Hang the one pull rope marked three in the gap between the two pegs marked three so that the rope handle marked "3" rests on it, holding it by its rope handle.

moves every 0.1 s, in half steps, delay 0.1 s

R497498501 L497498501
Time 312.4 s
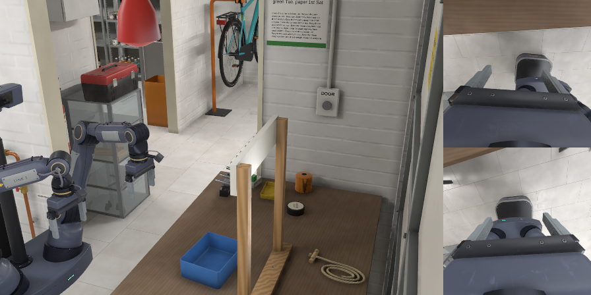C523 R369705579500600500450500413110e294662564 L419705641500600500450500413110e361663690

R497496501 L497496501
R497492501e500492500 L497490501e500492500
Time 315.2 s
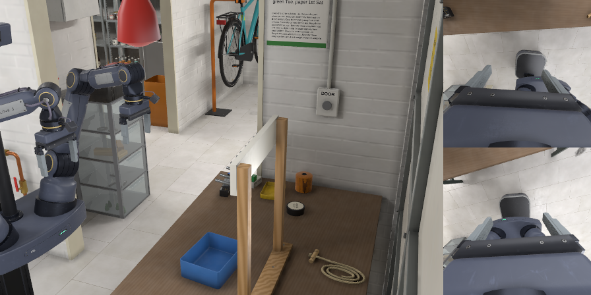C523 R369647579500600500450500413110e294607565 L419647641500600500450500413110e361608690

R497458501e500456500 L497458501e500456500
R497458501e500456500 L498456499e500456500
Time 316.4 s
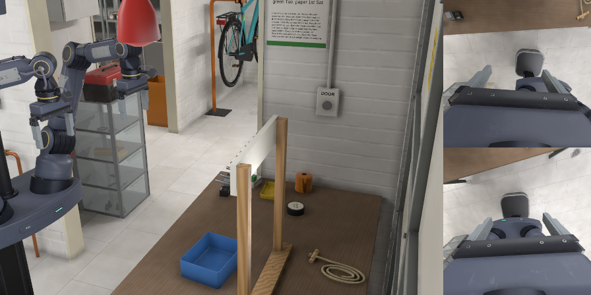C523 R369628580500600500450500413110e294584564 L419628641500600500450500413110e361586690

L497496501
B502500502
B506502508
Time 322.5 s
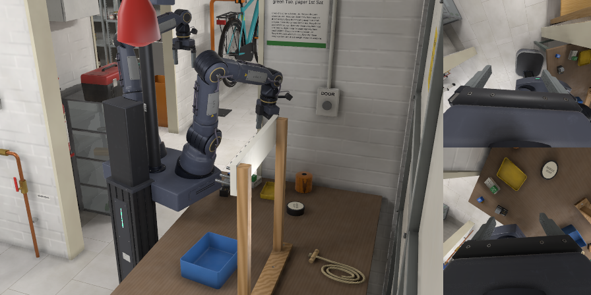C523 R541673690490599505532508406096e486588644 L451628820500600500576500435110e392586772

R544552412499536508500
R543550414499536508500
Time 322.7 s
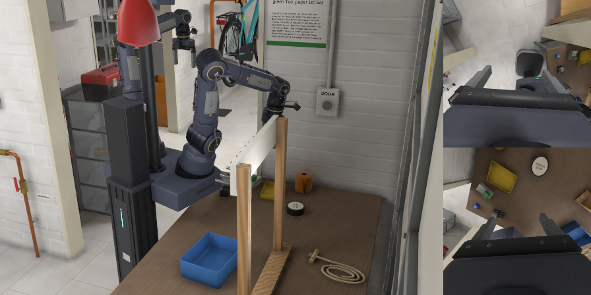C523 R546680679487599507516509402096e488586648 L451628820500600500576500435110e392586772

R542552411499536508500
R542552411497534507500
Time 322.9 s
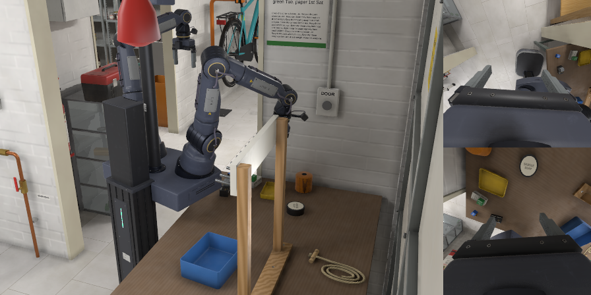C523 R550684672485598509506510401096e493585653 L451628820500600500576500435110e392586772

R540552411497534507500
R540552411496532509500
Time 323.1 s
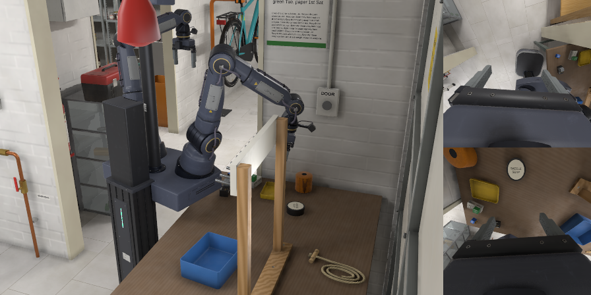C523 R554689662483598510493509401096e501586660 L451628820500600500576500435110e392586772

R540554411496532509500
R539554410497530507500
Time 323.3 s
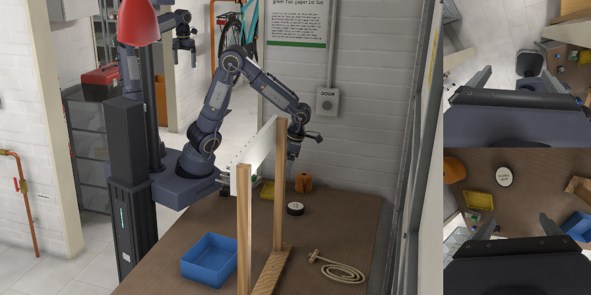C523 R560697651479597511479506403096e513589667 L452628820500600500576500435110e392586772

R537552409497526507500
R537552409496522505500
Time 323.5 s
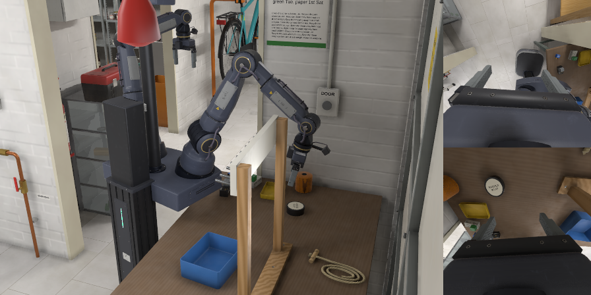C523 R562701643478597512472505404096e524595670 L452628820500600500576500435110e392586772

R536552411496520505500
R535552408498518506500
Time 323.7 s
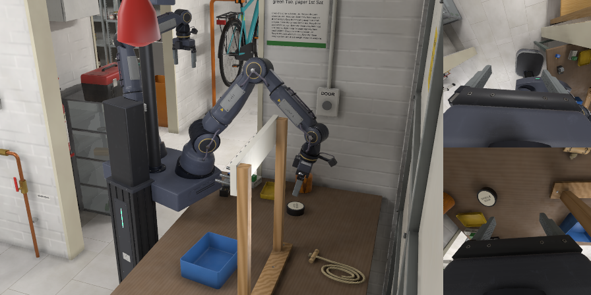C523 R567708632476596512463503407096e533602669 L452628820500600500576500435110e392586772

R536552406498516504500
R536552406497514503500
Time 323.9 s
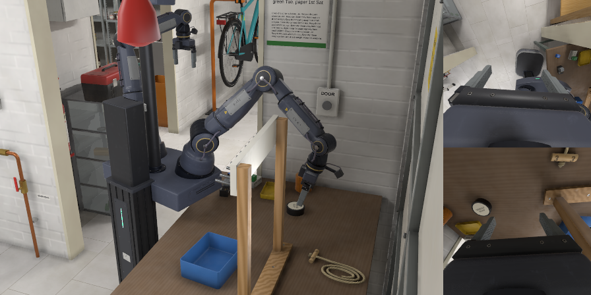C523 R570712625475596513459502409096e541611664 L452628820500600500576500435110e392586772

R536550406497510501500
R533548412497506501500
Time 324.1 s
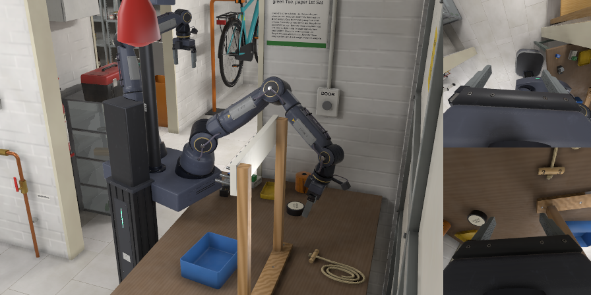C523 R574718615475596513455501410096e547620659 L452628820500600500576500435110e392586772

R529544417498504499500
R524538428
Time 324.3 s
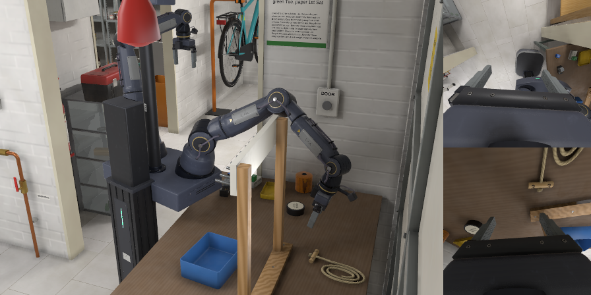C523 R578724604475596513454500411096e550629653 L452628820500600500576500435110e392586772

R520530439
R514520456
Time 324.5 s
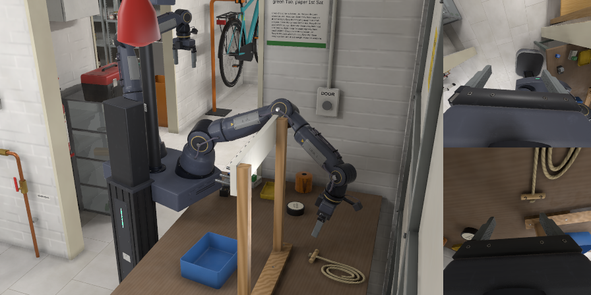C523 R580726599475596513454500411096e551636647 L452628820500600500576500435110e392586772

R509514469
R504506485500502500500
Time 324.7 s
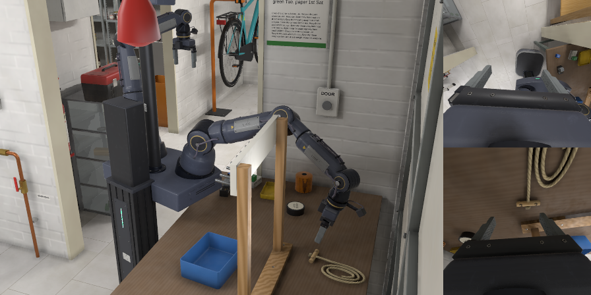C523 R581728596475596513454500411096e551640644 L452628820500600500576500435110e392586772

hold
hold
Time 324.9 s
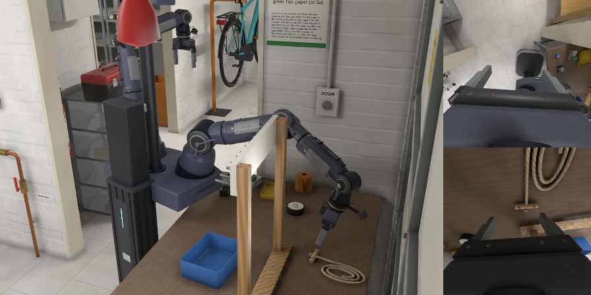C523 R581728595475596514453500412096e551641643 L452628820500600500576500435110e392586772

hold
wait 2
R496496500
